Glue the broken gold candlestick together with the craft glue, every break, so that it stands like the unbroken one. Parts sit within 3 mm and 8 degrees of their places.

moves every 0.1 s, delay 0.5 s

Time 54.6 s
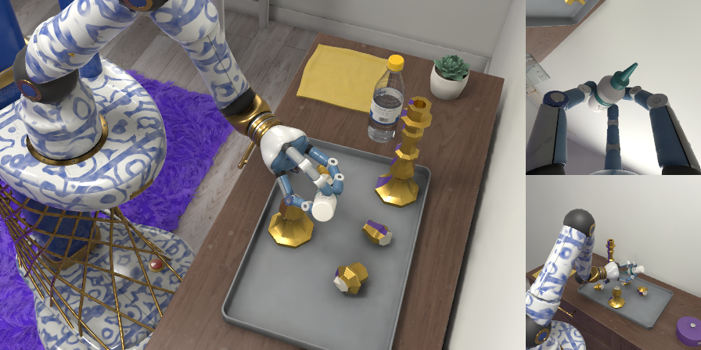C551 R527705406561509422549418529034t500464649i516510646m482509648e454625446

R507520478526511476500
R507521478526511476500
R508522478525511476500
R508522478525512476500
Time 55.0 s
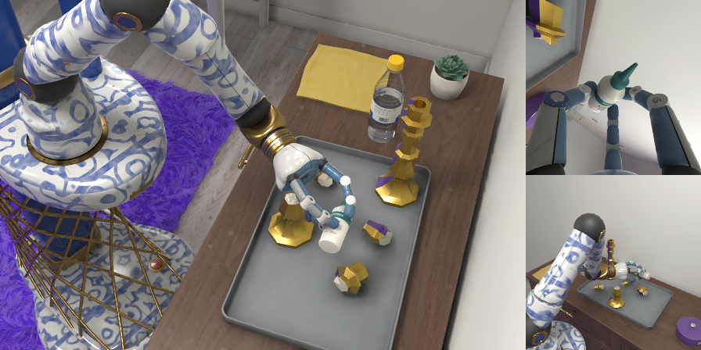C551 R531711396557521420519403487034t500464649i516510646m482509648e452626437

R507522479525513476500
R507521479525514476500e499533466
R507521478525514476500
R507520477524514476500
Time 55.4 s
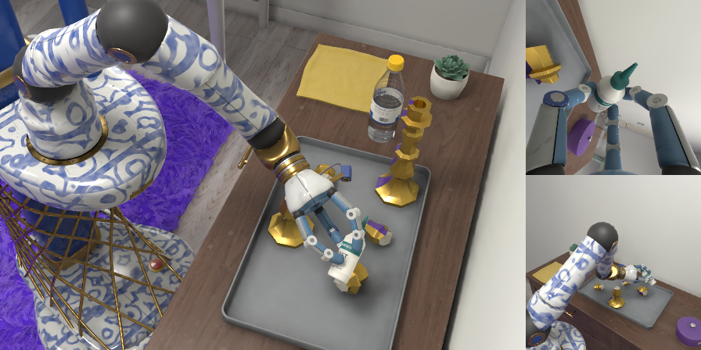C551 R535720386553532422480415451034t500464649i516510646m482509648e452632427

R507519479523514477500
R506518481521514479500
R504518486515510485500
R501517493509506491500
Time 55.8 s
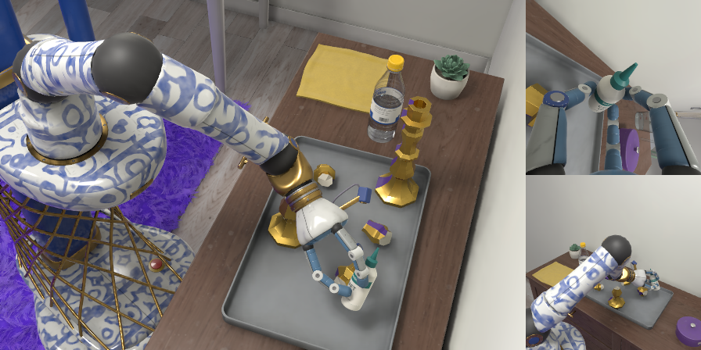C551 R539729377550543425443451434034t500464649i516510646m482509648e450640415

R500515498
R499513500
R499509501500500500500
R498506502
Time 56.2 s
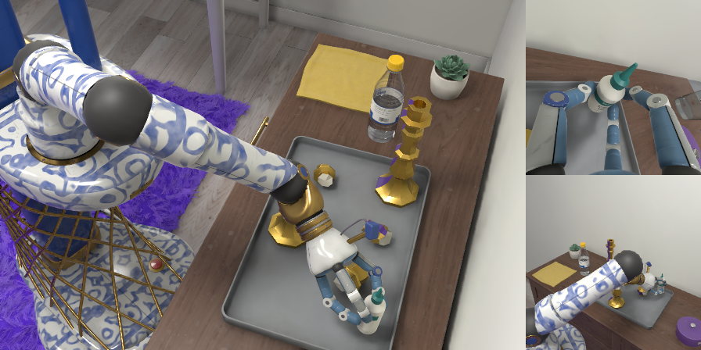C551 R542736368550549429422490438034t500464649i516510646m482509648e447650405

R498503502
hold
hold
Rt500505499i500501500m500500499
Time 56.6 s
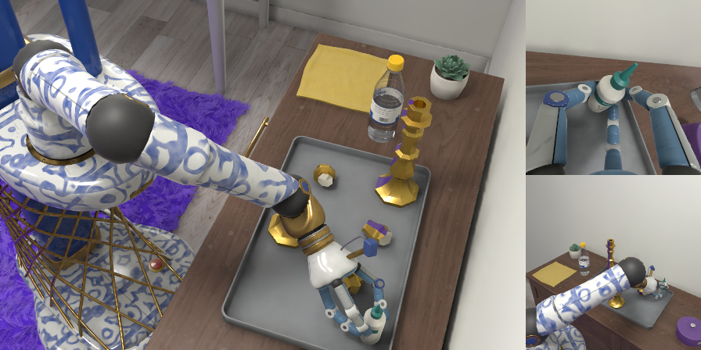C551 R543743366550551430418501442034t500464649i516510646m482509648e448656402

Rt500499500i499500500m499500500
Ri501500500m499500500
Rt500498500i502500500m498500501
Rt500498500m497501501
Rt500497500i503501500m496502500
Rt500495498i511506499m489506499
Rt500492498i515508500m485509499
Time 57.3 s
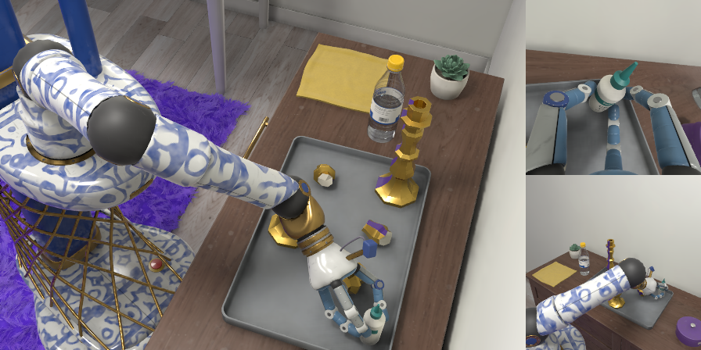C551 R543744366550551430418501442035t500464649i517511647m483511647e448657402

Rt500490498i518510500m483510499
Rt500495499
Rt500500499
Rt500504500i503502500
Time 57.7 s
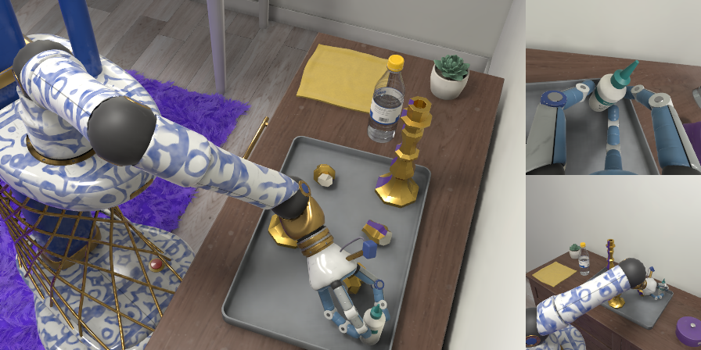C551 R542744366550551430418501442041t500460649i519511647m480512648e448657402

Rt500504500
hold
R495496506
R488488516e498499499
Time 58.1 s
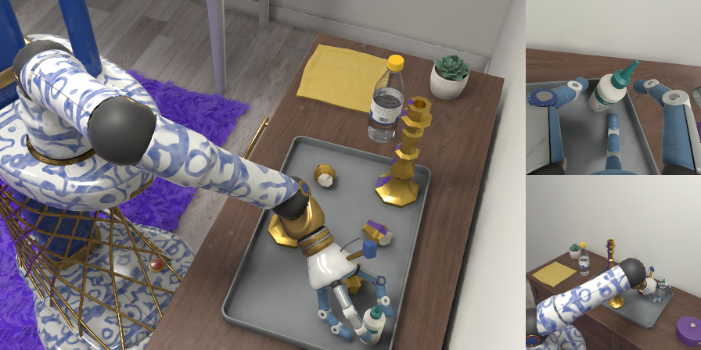C551 R543744366550551430418501442072t500451647i536521647m464521647e448657402

R484478525500498501500
R485469530500495502500
R488462533500492504500
R490457535500490506500
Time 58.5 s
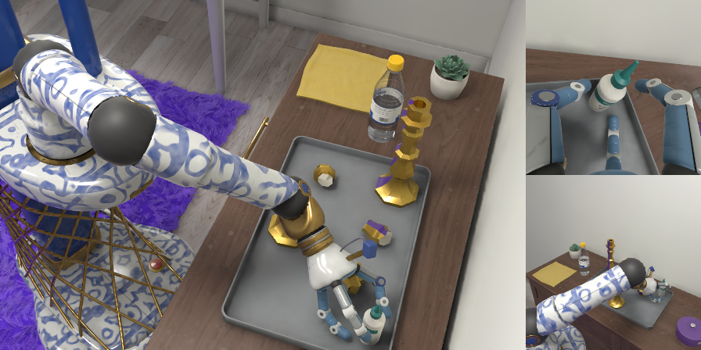C551 R543744366550551430418501442072t500455647i538522647m462522647e448657402

R490457539500488506500
R489459543499486507500e483469519
R488463546499485507500
R488468549498484507500
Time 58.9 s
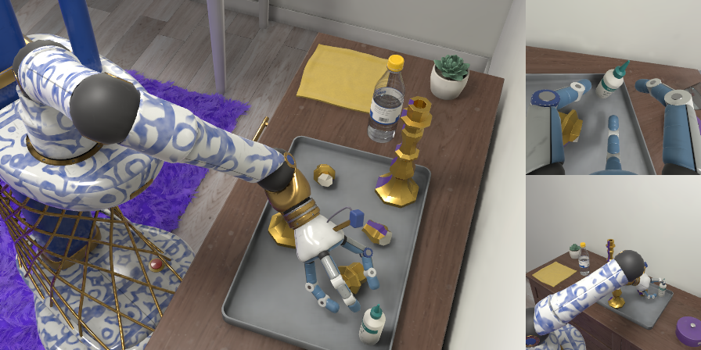C551 R537734377553552433422499438072t500456647i538522647m462522647e443648404

R487476553498482507500
R487485555498480507500
R486496556497480506500e495493510
R486507556497480506500e503501500
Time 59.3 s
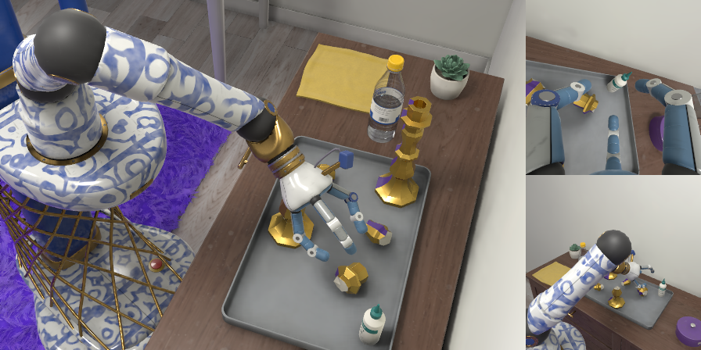C551 R533717394559557442435492425072t500456647i538522647m462522647e434629413

R487518553497480506500e511509491
R487526550497481505500e521517482
R488533547497482504500
R489539544497483503500
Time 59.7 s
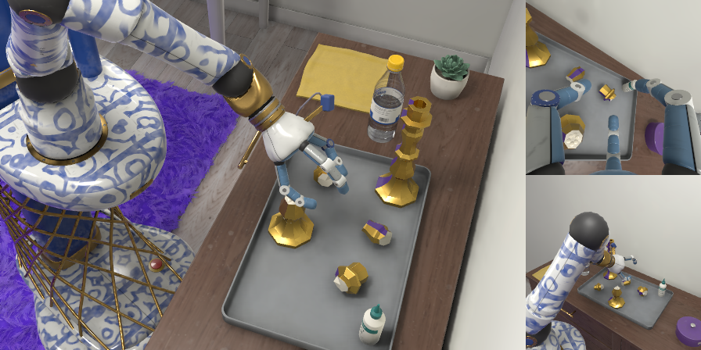C551 R528709413566560455454484412072t500456647i538522647m462522647e425616427

R490543540497485502500
R491545537497486502500
R495540529497489502500
R500531518498493501500e527536485
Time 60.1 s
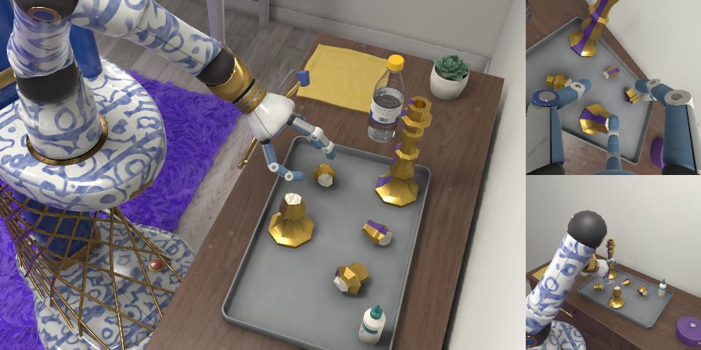C551 R523715435571564471482476405072t500456647i538522647m462522647e426615428

R503520510499496500500e516527487
R502511505500498500500e507517490
R501505502e502509492
Re500506493
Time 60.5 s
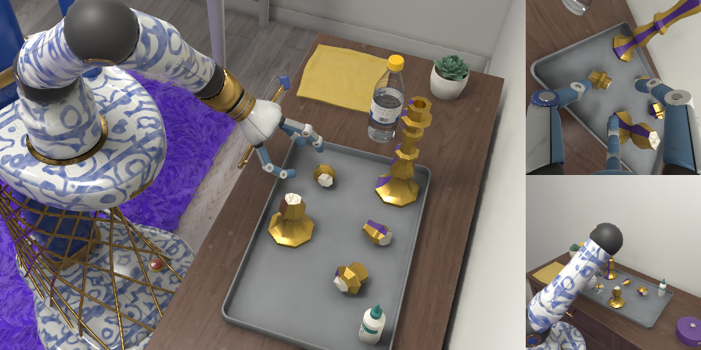C551 R519735454574565485507471405072t500456647i538522647m462522647e442628421

hold
hold
hold
R509506499t500506500i495498500m505497500
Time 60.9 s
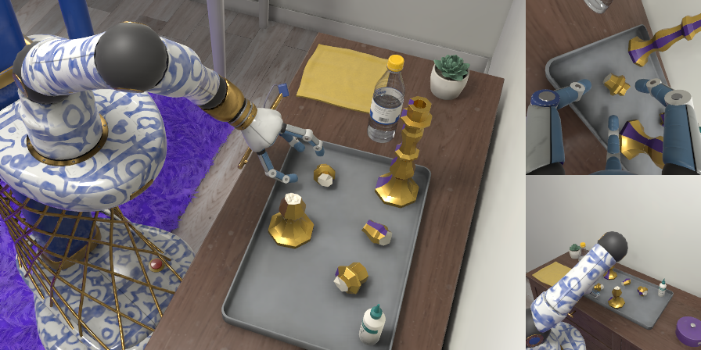C551 R520742458575566488512469406072t500456647i538522647m462522647e451638419

R517512498499500501500m509495500
R518514498i496497500m504497500
R514512498t500506500i496497500m504497500
R511509499i496497500m503498500
R507508500t500503499i496498499m504498499
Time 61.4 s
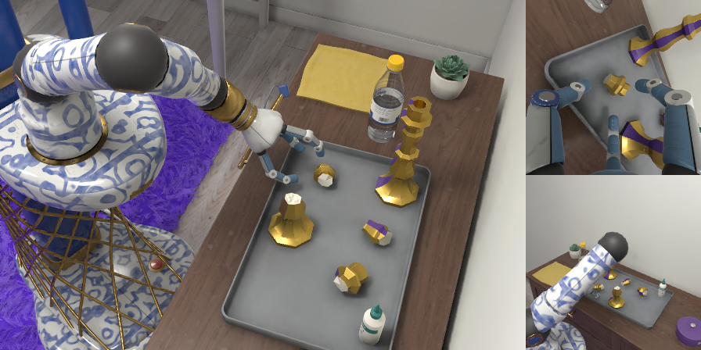C551 R521742457575566489512470406072t500456647i538522647m462522647e451638418

Rt500507498i491495498m510494498
R500501501t500502500i498499500m502499500
Rt500500501m499501501
Rt500497501
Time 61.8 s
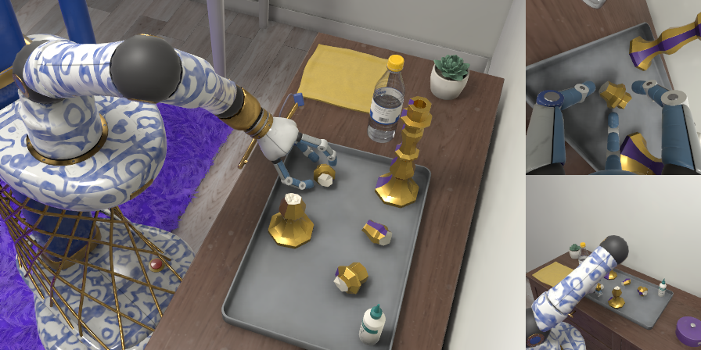C551 R528747456574566488513469406058t500463647i533519647m468518647e456643418

R499501501t500502500i498499500m502499500
Rt500509500i493496500m508495500
Rt500513500i490494500m511494500
Rt500502499i497498499m503498499
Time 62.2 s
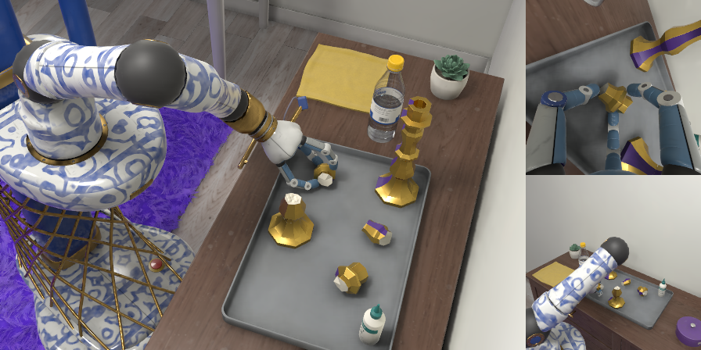C551 R530749456574566488513469406045t500469646i527515646m475515646e457645418

Rt500503498i494497497m506497497
Rt500506496i489494494m510493494
Rt500509496i489494495m511493494
Rt500510497i490494497m511492496
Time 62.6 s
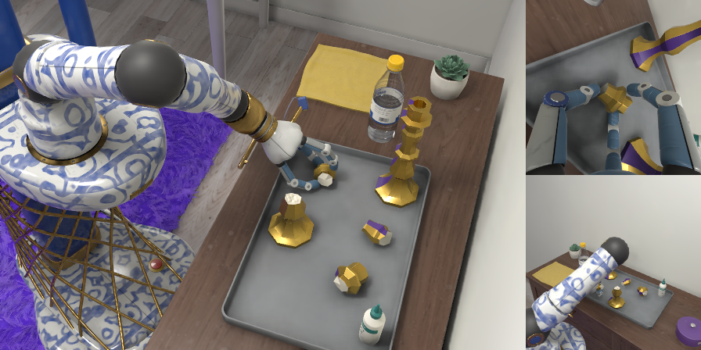C551 R530749456574566488513469406041t500471647i525515647m476514647e457645418

Rt500510497i492494497m510492496
Rm509492496
hold
R499498501
